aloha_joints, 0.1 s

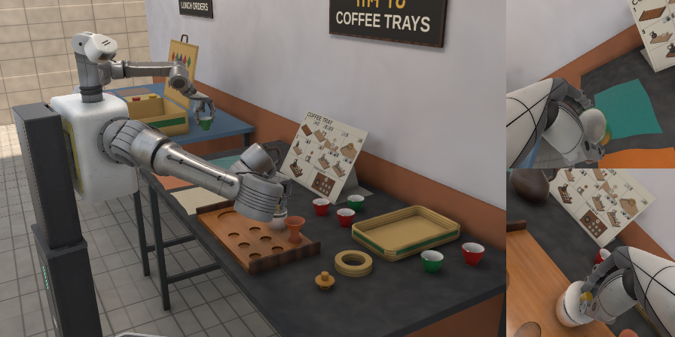R joints 41 69 -63 133 31 -66 69, 553 -237 100, 0 -1 -100, 98 22 0, 10, tips 16 34 134, 26 60 135, 8 60 136, -11 46 62. L joints 70 88 -68 98 -106 58 -134, 638 426 243, 1 0 -100, -98 -21 -1, 49, tips 13 -17 134, 26 -81 136, 7 -83 135, -11 -47 60. Torso joints 724. Base. Camera -334 -1502 828, 50 79 -36, 84 -54 -4
[1.223, 1.538, -1.184, 1.703, -1.854, 1.014, -2.341, 0.48, 0.013, -0.017, 0.134, 0.026, -0.081, 0.136, 0.007, -0.083, 0.135, -0.011, -0.047, 0.060, 0.716, 1.208, -1.092, 2.324, 0.535, -1.150, 1.201, 0.10, 0.016, 0.034, 0.134, 0.026, 0.060, 0.135, 0.008, 0.060, 0.136, -0.011, 0.046, 0.062, 0.724, 0.000, 0.000, 0.000]

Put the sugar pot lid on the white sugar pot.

[1.223, 1.538, -1.184, 1.703, -1.854, 1.014, -2.341, 0.33, 0.013, -0.027, 0.133, 0.025, -0.078, 0.135, 0.007, -0.078, 0.134, -0.011, -0.047, 0.060, 0.716, 1.205, -1.095, 2.324, 0.525, -1.156, 1.201, 0.00, 0.016, 0.042, 0.132, 0.025, 0.057, 0.134, 0.007, 0.055, 0.134, -0.011, 0.046, 0.062, 0.724, 0.000, 0.000, 0.000]
